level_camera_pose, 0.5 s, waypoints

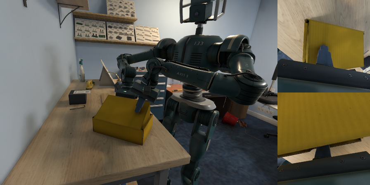R -59 315 680, -8 98 -18, -93 -1 36, 0. L 9 250 557, -29 95 11, -89 -31 34, 0. Base. Camera 1267, 2 29 96, 100 -5 0
R485579420492598482407499536000 L502562389471595511411469534000 B500500500

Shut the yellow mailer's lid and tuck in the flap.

R485579420493598484407499536000 L503569392471595512411469533001
